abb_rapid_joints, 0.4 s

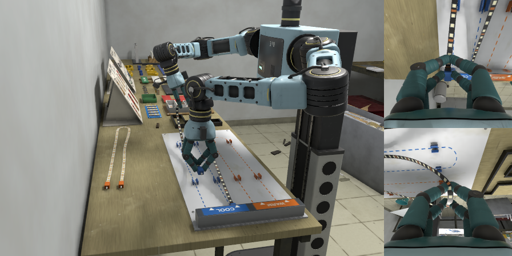R joints 72 52 -74 107 -82 105 -30, 382 -200 170, -35 2 -94, -5 -100 -1, 0, tips 19 -1 131, 19 7 133, -19 4 132, -19 -5 132. L joints 73 68 -83 115 80 -85 48, 426 275 125, 2 0 -100, -100 -1 -2, 0, tips 19 7 128, 19 -3 128, -19 -12 130, -19 13 131. Torso joints 776. Base. Camera 620 1126 542, -19 -92 -33, -98 20 1
T_ROB_R: MoveAbsJ [72.1,51.7,-74.3,107.3,-82.2,105.2,-30.2], vmax, fine, tool0;
T_ROB_R: g_MoveTo 0.0;
T_ROB_R: Set_thumb [18.6,-1.5,130.9];
T_ROB_R: Set_index [18.6,7.1,132.9];
T_ROB_R: Set_middle [-18.6,4.1,131.5];
T_ROB_R: Set_ring [-18.6,-5.0,132.0];
T_ROB_L: MoveAbsJ [73.3,67.8,-82.6,115.5,79.9,-84.7,48.5], vmax, fine, tool0;
T_ROB_L: g_MoveTo 0.0;
T_ROB_L: Set_thumb [18.6,6.7,127.9];
T_ROB_L: Set_index [18.6,-2.8,127.6];
T_ROB_L: Set_middle [-18.6,-12.5,130.1];
T_ROB_L: Set_ring [-18.6,12.5,130.5];
Set_torso [776.0];
Set_base [0.0,0.0,0.0];

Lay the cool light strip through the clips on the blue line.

T_ROB_R: MoveAbsJ [70.4,54.0,-75.3,111.1,-85.6,103.0,-32.7], vmax, fine, tool0;
T_ROB_R: g_MoveTo 0.1;
T_ROB_R: Set_thumb [18.6,28.6,107.3];
T_ROB_R: Set_index [18.6,-38.7,92.1];
T_ROB_R: Set_middle [-18.6,-37.9,92.2];
T_ROB_R: Set_ring [-18.6,38.1,92.3];
T_ROB_L: MoveAbsJ [64.3,67.8,-87.4,112.5,72.0,-73.7,47.8], vmax, fine, tool0;
T_ROB_L: Set_thumb [18.6,-16.2,113.8];
T_ROB_L: Set_index [18.6,30.0,100.6];
T_ROB_L: Set_middle [-18.6,28.4,99.1];
T_ROB_L: Set_ring [-18.6,-29.3,98.5];
